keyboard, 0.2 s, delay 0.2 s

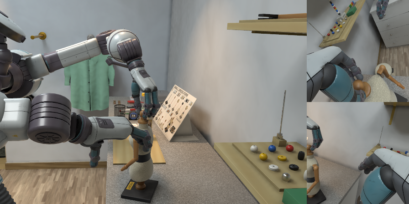R -77 336 724, 12 85 52, 90 -31 29, 119, tips 21 -14 152, 30 130 154, 6 130 155. L -22 318 1058, 1 100 2, -69 0 72, 23, tips 23 -37 153, 34 -80 154, 8 -80 154. Base. Camera 660, 1 25 97, 100 -5 0

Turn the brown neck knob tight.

L> e16 x15
